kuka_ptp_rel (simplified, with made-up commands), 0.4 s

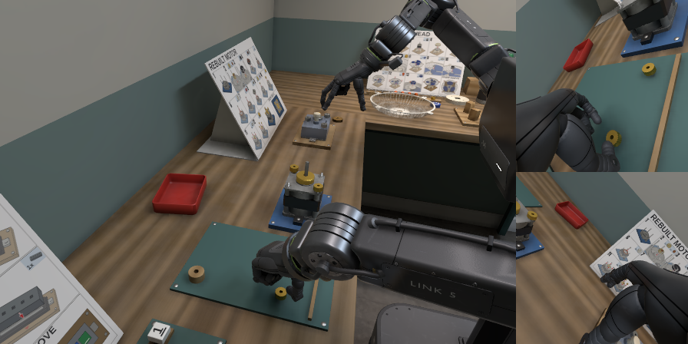R joints 132 47 -115 129 80 -65 75, 452 -117 173, 0 0 -100, 98 18 0, 81, tips 13 -11 103, 20 88 105, 6 90 105, -8 34 56, -18 33 50. L joints 112 81 -122 99 107 -44 -25, 500 387 32, 0 0 -100, -82 57 0, 16, tips 14 -20 91, 14 -59 91, 5 -37 62, -9 -34 55, -18 -33 50. Torso joints 640. Base. Camera 438 774 482, 23 -83 -51, -96 -27 2

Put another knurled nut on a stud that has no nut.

L: PTP_REL {A1 -2.16, A2 -0.50, A3 -0.62, A4 -0.29, A5 0.04, A6 2.68, A7 -0.70}
L: GRIP(15.6)
